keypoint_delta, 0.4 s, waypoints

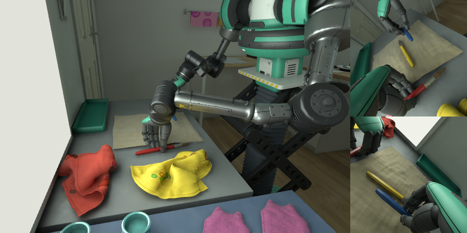R -14 314 800, 0 100 1, -94 0 -33, 8, tips 16 34 125, 21 57 126, 4 57 126, -12 53 121, -28 53 109. L -33 349 581, 0 100 0, 26 0 -96, 8, tips 15 -35 124, 21 -59 126, 4 -58 125, -12 -55 121, -28 -55 109. Base. Camera 1089, 1 39 92, 100 -2 0

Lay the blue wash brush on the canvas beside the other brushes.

R501516451492500495507500501t500513495i499492497m500497499r499500500l500501500 L500500500498500508502500492t499488496i499509497m500504498r500501500l500501500 B500500500
